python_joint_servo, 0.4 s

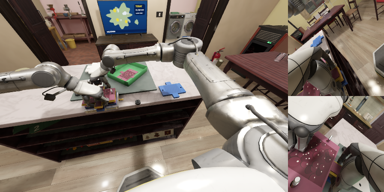R joints 89 37 -78 96 98 -48 -8, 640 80 62, 0 0 -100, 14 99 0, 19, tips 16 27 122, 17 75 123, 7 48 68, -11 47 60. L joints 84 66 -78 126 113 -47 -29, 506 97 63, 0 -1 -100, 14 99 -1, 20, tips 16 -25 122, 18 -75 124, 7 -48 68, -11 -46 60. Torso joints 625. Base. Head -19 46. Camera 134 -24 465, 66 -22 -72, -32 -95 0
right.servo_j([1.548, 0.640, -1.359, 1.670, 1.719, -0.839, -0.137])
right.gripper.move(0.019)
right.move_thumb(0.016, 0.027, 0.122)
right.move_index(0.017, 0.075, 0.123)
right.move_middle(0.007, 0.048, 0.068)
right.move_ring(-0.011, 0.047, 0.060)
left.servo_j([1.472, 1.159, -1.358, 2.201, 1.964, -0.829, -0.509])
left.gripper.move(0.020)
left.move_thumb(0.016, -0.025, 0.122)
left.move_index(0.018, -0.075, 0.124)
left.move_middle(0.007, -0.048, 0.068)
left.move_ring(-0.011, -0.046, 0.060)
torso.move(0.625)
base.move(0.000, 0.000, 0.000)
head.move(-0.325, 0.798)

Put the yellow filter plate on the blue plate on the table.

right.servo_j([1.613, 0.665, -1.299, 1.661, 1.795, -0.918, -0.142])
right.gripper.move(0.003)
right.move_thumb(0.019, 0.058, 0.111)
right.move_index(0.024, 0.045, 0.108)
right.move_middle(0.007, 0.047, 0.068)
right.move_ring(-0.011, 0.046, 0.061)
left.servo_j([1.558, 1.185, -1.296, 2.185, 2.085, -0.904, -0.506])
left.gripper.move(0.006)
left.move_thumb(0.017, -0.036, 0.120)
left.move_index(0.019, -0.064, 0.120)
left.move_ring(-0.011, -0.046, 0.061)
head.move(-0.324, 0.798)
